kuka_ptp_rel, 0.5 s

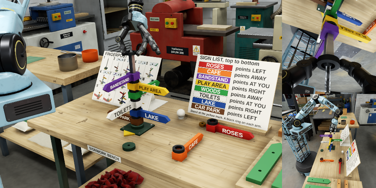R joints -60 53 -65 95 26 84 38, 614 141 376, -38 -33 -87, 64 -76 1, 41, tips 0 -35 176, 30 112 167, 0 30 178, -30 112 167. Torso joints 586. Base. Camera -79 -1100 711, 47 81 -36, 85 -53 -7

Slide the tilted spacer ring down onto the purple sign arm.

PTP_REL {A1 1.41, A2 2.72, A3 0.62, A4 0.10, A5 3.58, A6 0.12, A7 2.84}
GRIP(24.7)
SET_thumb({thumb_x 0.0, thumb_y 9.5, thumb_z -2.7})
SET_index({index_x 0.0, index_y -6.1, index_z 3.7})
SET_middle({middle_x 0.0, middle_y -14.4, middle_z -5.1})
SET_ring({ring_x 0.0, ring_y -6.8, ring_z 4.1})
